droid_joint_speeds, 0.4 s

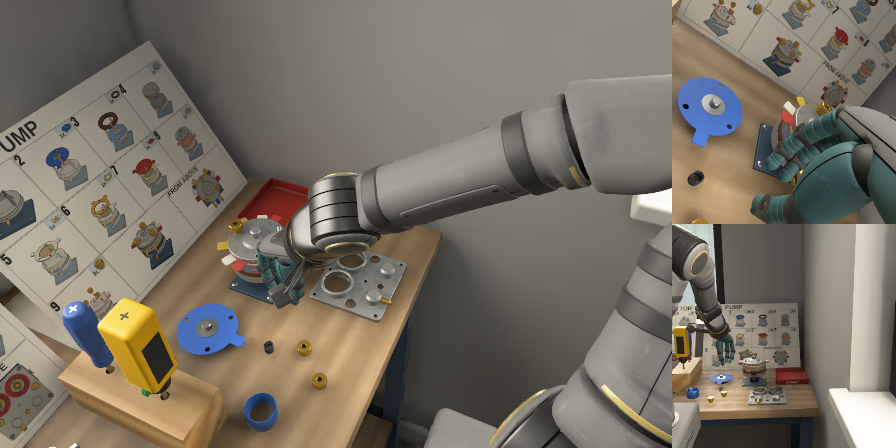R joints 120 30 102 137 -73 28 58, 396 -143 120, -2 2 -100, 92 -40 -2, 21, tips 13 22 104, 20 56 106, 5 56 105. Torso joints 573. Base. Camera 143 204 638, 33 -64 -69, -90 -43 -3

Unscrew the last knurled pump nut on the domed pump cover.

[-1.76, 0.21, -1.37, -0.83, -0.10, 1.01, 1.12, 0.73, 0.000, 0.000, 0.000, 0.000, 0.000, 0.000, 0.000, 0.000, 0.000, 0.001, 0.000, 0.000, 0.000]
